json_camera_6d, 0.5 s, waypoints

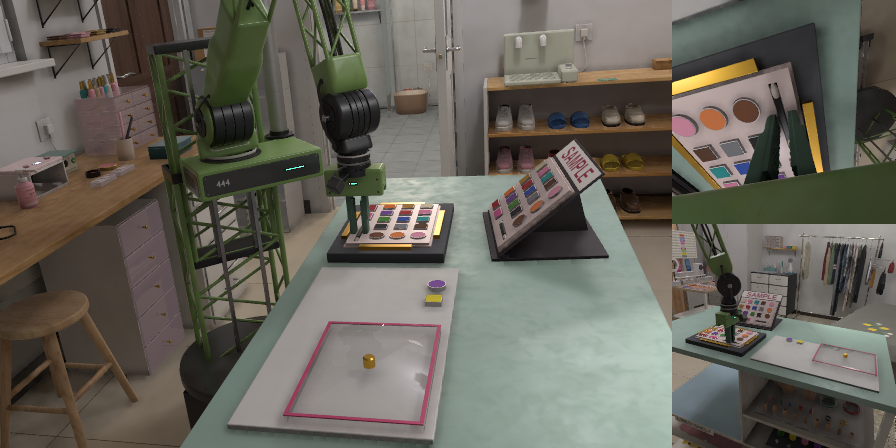R 49 20 1301, 10 93 35, -97 1 25, 13. Base. Camera 495, -10 -93 -34
{"arm": {"position": [0.049, 0.020, 1.301], "rotation": [-0.225, 0.361, -0.905, -0.969, 0.010, 0.245], "gripper": 0.013}, "base": [0.000, 0.000, 0.000]}

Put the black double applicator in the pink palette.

{"arm": {"position": [0.047, 0.011, 1.279], "rotation": [-0.153, 0.358, -0.921, -0.984, 0.035, 0.177], "gripper": 0.013}, "base": [0.000, 0.000, 0.000]}
